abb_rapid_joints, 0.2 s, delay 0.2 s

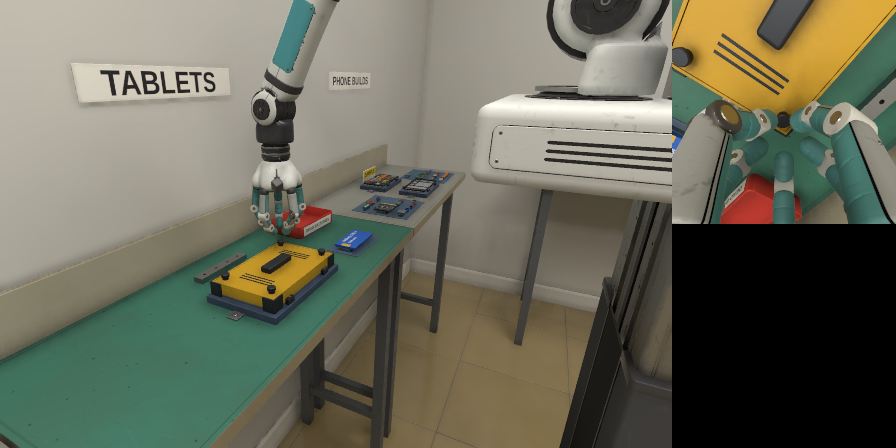R joints 4 50 100 0 29 15, 590 -32 92, 0 0 -100, 95 -32 0, 28, tips 0 -22 147, 21 -7 147, 13 18 147, -13 18 147, -21 -7 147. Torso joints 866. Base. Camera 105 640 401, 43 -83 -35, -89 -46 1
MoveAbsJ [3.5,50.5,100.2,-0.1,29.3,14.9], vmax, fine, tool0;
g_MoveTo 28.1;
Set_thumb [0.0,-22.4,146.7];
Set_index [20.9,-6.7,146.9];
Set_middle [12.9,17.7,146.6];
Set_ring [-12.9,17.7,146.6];
Set_little [-20.9,-6.8,146.9];
Set_torso [866.1];
Set_base [0.0,0.0,0.0];

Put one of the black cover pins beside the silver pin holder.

MoveAbsJ [3.7,53.9,98.8,-0.1,27.2,14.7], vmax, fine, tool0;
g_MoveTo 28.3;
Set_thumb [0.0,-22.3,146.7];
Set_index [20.8,-6.6,147.0];
Set_middle [12.8,17.6,147.0];
Set_ring [-12.8,17.6,147.0];
Set_little [-20.7,-6.6,147.0];
Set_base [-0.1,0.1,0.0];
